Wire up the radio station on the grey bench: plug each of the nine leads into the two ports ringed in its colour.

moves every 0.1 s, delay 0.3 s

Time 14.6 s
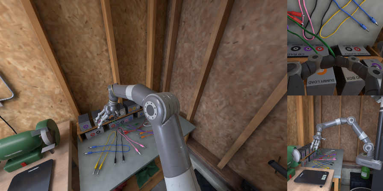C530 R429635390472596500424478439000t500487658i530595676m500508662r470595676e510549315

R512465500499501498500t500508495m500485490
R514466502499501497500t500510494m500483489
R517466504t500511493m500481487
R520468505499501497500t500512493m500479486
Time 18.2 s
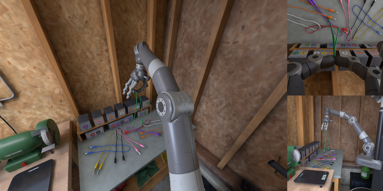C530 R484580404487599500417489446000t500487659i530594677m500508662r470594677e521548316

hold
hold
hold
hold
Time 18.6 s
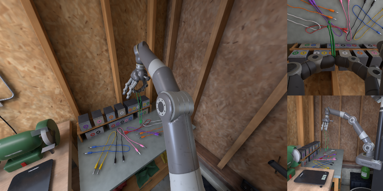C530 R484580404487599500417489446000t500487659i530594677m500508662r470594677e521548316

hold
hold
hold
hold
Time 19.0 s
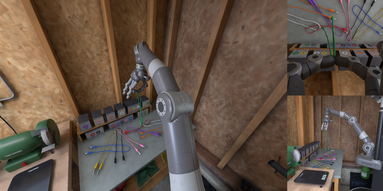C530 R484580404487599500417489446000t500487659i530594677m500508662r470594677e521548316

hold
hold
hold
hold
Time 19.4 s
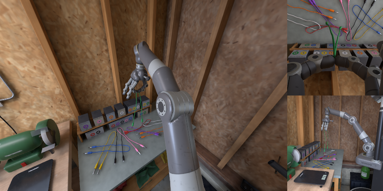C530 R484580404487599500417489446000t500487659i530594677m500508662r470594677e521548316

hold
hold
hold
hold
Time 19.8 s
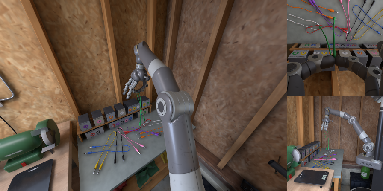C530 R484580404487599500417489446000t500487659i530594677m500508662r470594677e521548316

hold
hold
hold
hold
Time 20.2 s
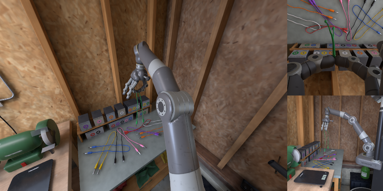C530 R484580404487599500417489446000t500487659i530594677m500508662r470594677e521548316

hold
hold
hold
hold
